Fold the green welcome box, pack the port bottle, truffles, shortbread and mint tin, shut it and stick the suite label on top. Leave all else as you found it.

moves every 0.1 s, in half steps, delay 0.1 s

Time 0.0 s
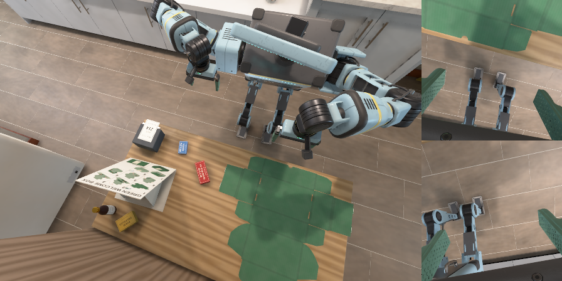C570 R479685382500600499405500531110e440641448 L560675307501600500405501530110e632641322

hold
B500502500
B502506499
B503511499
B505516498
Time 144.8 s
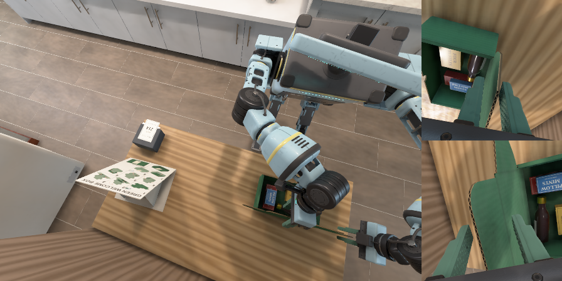C570 R546674244479593471527534590050e519637326 L600700230461591515471504404021e670656281

R503500509 L500502500
R505500518500500500473 L500504500
R506500521 L499504502
R505502518500500500484
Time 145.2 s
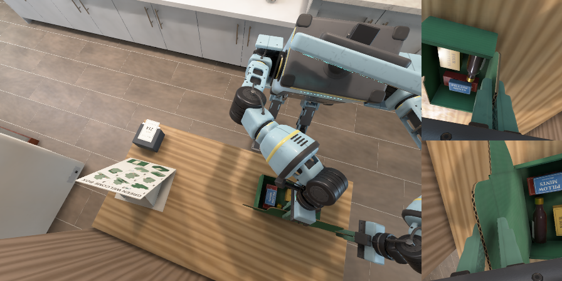C570 R546675247478593471527535590009e517637326 L599700230460591515471503404002e670656281

R504504512494500501500
R503500507491500503500
R502500504493498503500
R502500501497498501500
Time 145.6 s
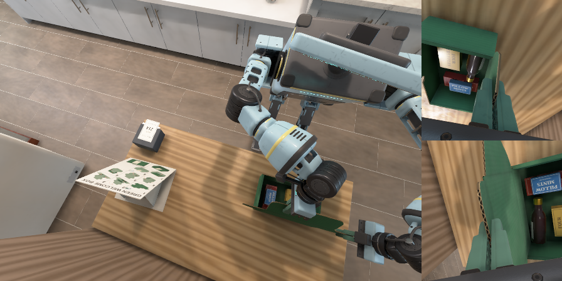C570 R547676249477592467527538588002e514636328 L599700230460591514471502404002e671656281

hold
hold
R502502504483498503500
R504504508468498508500
R505506511463498509500
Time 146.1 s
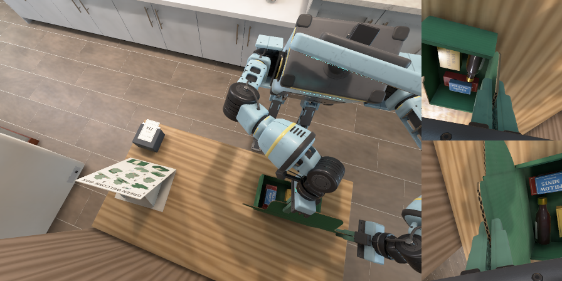C570 R547676250475588460526546585002e512635329 L599700230460591514471502404002e670656281

R505508511464498510500
R505508511464496510500
R503510509464496510500
R504510508466498508500
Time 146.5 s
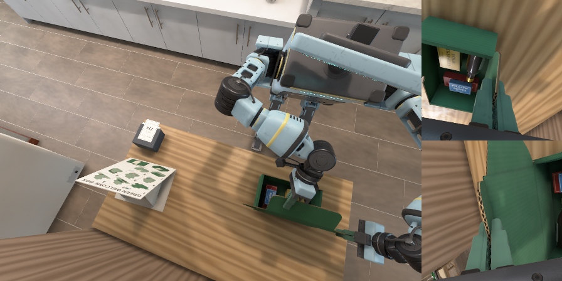C570 R548678252468571437521570568002e506633334 L599700230460591514471502404002e671656281

R504510508467498509500e496494507
R504512508467498509500
R504512508464498510500
R503512507464498510500
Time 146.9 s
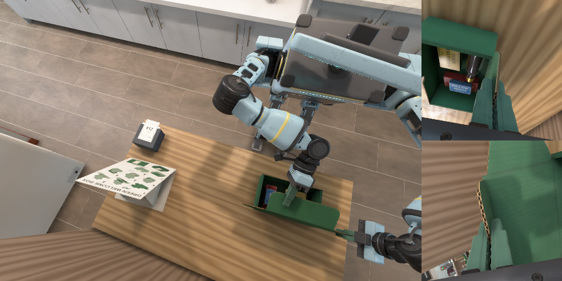C570 R548680254463549421515587547002e505632335 L599700230460591514471502404002e671656281

R504512505467498509500
R502514504467498509500
R503514502466498511500
R503514502466498511500
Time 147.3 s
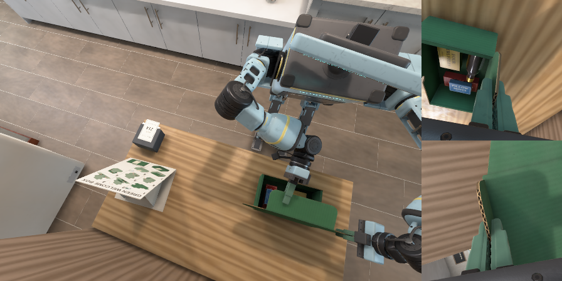C570 R549682255460523411507597522002e507636331 L599700230460591514471502404002e671656281

R502514501467498509500
R502510501481498507500
R503502502496498502528
R506486513
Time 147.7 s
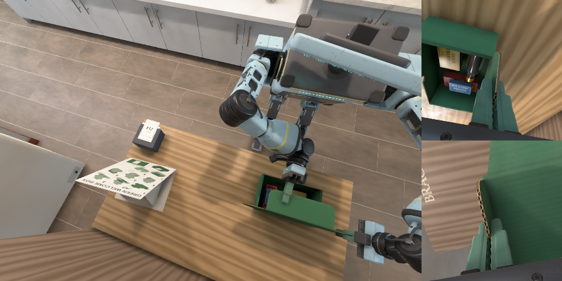C570 R549684255459503409501600503002e510641327 L599700230460591514471502404002e670656281

R507472529
R512460551507498497500e490464522
R515456563513496492503e481454533
R503470550526492483500
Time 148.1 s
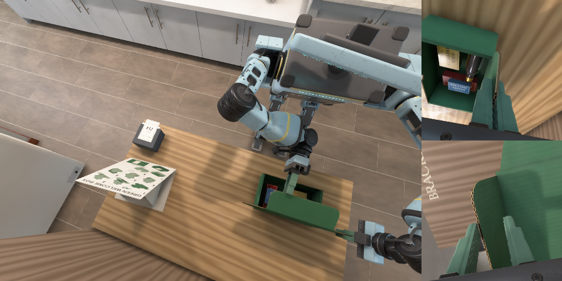C570 R552678264461508408503600507033e509637330 L599700230460591515471503404002e670656281

R484486530540488476503
R467496517545486472500
R457500510546486471500
R447504503545486472500e413524569
